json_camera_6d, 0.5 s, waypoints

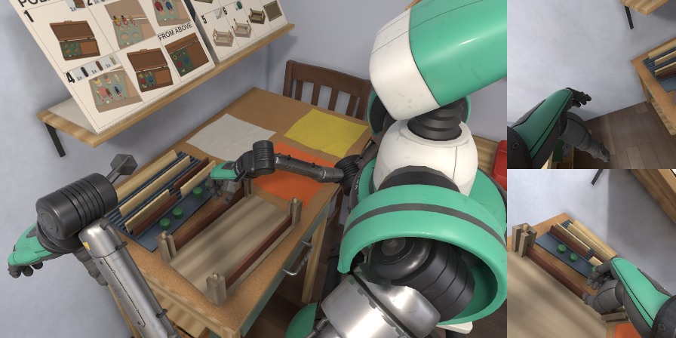R -87 78 956, -8 72 69, -83 -43 36, 14, tips 15 32 125, 21 61 125, 4 61 125, -13 62 122, -27 63 109. L -287 156 548, 0 76 65, 94 22 -25, 96, tips 15 12 123, 21 -106 124, 4 -106 125, -13 -107 122, -28 -104 102. Base. Camera 1585, 0 -76 -65
{"right": {"position": [-0.087, 0.078, 0.956], "rotation": [-0.555, 0.542, -0.631, -0.828, -0.432, 0.356], "gripper": 0.014, "thumb": [0.015, 0.032, 0.125], "index": [0.021, 0.061, 0.125], "middle": [0.004, 0.061, 0.125], "ring": [-0.013, 0.062, 0.122], "little": [-0.027, 0.063, 0.109]}, "left": {"position": [-0.287, 0.156, 0.548], "rotation": [0.332, -0.612, 0.718, 0.943, 0.217, -0.252], "gripper": 0.096, "thumb": [0.015, 0.012, 0.123], "index": [0.021, -0.106, 0.124], "middle": [0.004, -0.106, 0.125], "ring": [-0.013, -0.107, 0.122], "little": [-0.028, -0.104, 0.102]}, "base": [0.000, 0.000, 0.000]}

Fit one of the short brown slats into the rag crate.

{"right": {"position": [-0.196, -0.012, 1.103], "rotation": [-0.563, 0.538, -0.627, -0.826, -0.405, 0.393], "gripper": 0.014, "thumb": [0.015, 0.032, 0.125], "index": [0.021, 0.061, 0.125], "middle": [0.004, 0.061, 0.125], "ring": [-0.013, 0.062, 0.122], "little": [-0.027, 0.063, 0.109]}, "left": {"position": [-0.287, 0.155, 0.548], "rotation": [0.332, -0.612, 0.718, 0.943, 0.216, -0.252], "gripper": 0.096, "thumb": [0.015, 0.012, 0.123], "index": [0.021, -0.106, 0.124], "middle": [0.004, -0.106, 0.125], "ring": [-0.013, -0.107, 0.122], "little": [-0.028, -0.104, 0.102]}, "base": [0.000, 0.000, 0.000]}
